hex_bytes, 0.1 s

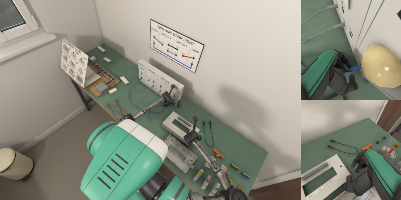R 300 970 438, -18 86 48, 96 26 -10, 14, tips 18 27 107, 17 68 108, 6 44 74, -10 40 66, -21 39 59. L 205 1099 775, 64 77 2, 62 -50 -60, 11, tips 17 -28 107, 18 -66 108, 6 -43 75, -10 -41 65, -21 -39 60. Base. Camera 1146, 2 80 59, 100 -2 0

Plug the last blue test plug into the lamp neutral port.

800800800800800800DA680080080080080080080080080080080080080080080081D7F17E68198377B6E1B8008008008008008008017EF80C800800800800800800800800800
